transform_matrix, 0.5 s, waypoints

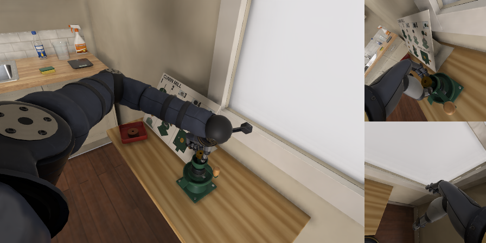R 547 18 549, 0 0 -100, 100 0 0, 96, tips 15 -12 123, 21 106 124, 4 106 125, -13 107 122, -28 104 102. L 442 432 177, 0 0 -100, -8 -100 0, 28, tips 15 -23 124, 24 -67 125, 6 -66 125, -10 -40 66, -22 -40 59. Camera 195 12 661, 30 75 -59, 94 -34 5
right matrix: 0.000 1.000 0.000 0.547 1.000 0.000 -0.001 0.018 -0.001 0.000 -1.000 0.549; gripper: 0.096; thumb: 0.015 -0.012 0.123; index: 0.021 0.106 0.124; middle: 0.004 0.106 0.125; ring: -0.013 0.107 0.122; little: -0.028 0.104 0.102
left matrix: 0.996 -0.084 0.000 0.442 -0.084 -0.996 0.003 0.432 0.000 -0.003 -1.000 0.177; gripper: 0.028; thumb: 0.015 -0.023 0.124; index: 0.024 -0.067 0.125; middle: 0.006 -0.066 0.125; ring: -0.010 -0.040 0.066; little: -0.022 -0.040 0.059

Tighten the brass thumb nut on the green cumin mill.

right matrix: 0.000 1.000 0.000 0.546 1.000 0.000 0.000 0.018 0.000 0.000 -1.000 0.548
left matrix: 0.946 -0.323 0.000 0.442 -0.323 -0.946 0.003 0.431 -0.001 -0.003 -1.000 0.176; gripper: 0.010; thumb: 0.015 -0.033 0.123; index: 0.023 -0.060 0.124; middle: 0.006 -0.062 0.124; ring: -0.010 -0.040 0.061; little: -0.021 -0.040 0.056
